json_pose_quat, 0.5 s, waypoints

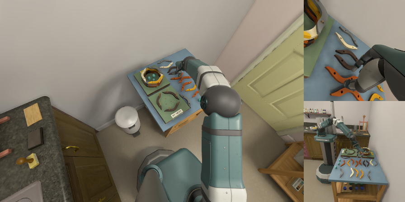R 413 642 72, 11 -6 -99, 34 94 -2, 15, tips 15 26 125, 15 68 126, 7 43 74. Base. Head 62 63. Camera -30 230 740, 21 40 -89, 88 -47 0
{"arm": {"position": [0.413, 0.642, 0.072], "rotation": [0.060, 0.171, 0.983, -0.018], "gripper": 0.015, "thumb": [0.015, 0.026, 0.125], "index": [0.015, 0.068, 0.126], "middle": [0.007, 0.043, 0.074]}, "base": [0.000, 0.000, 0.000], "head": [1.083, 1.100]}

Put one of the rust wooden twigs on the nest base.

{"arm": {"position": [0.418, 0.645, 0.014], "rotation": [0.068, 0.171, 0.983, -0.012], "thumb": [0.015, 0.025, 0.125], "middle": [0.006, 0.044, 0.074]}, "base": [0.000, 0.000, 0.001]}
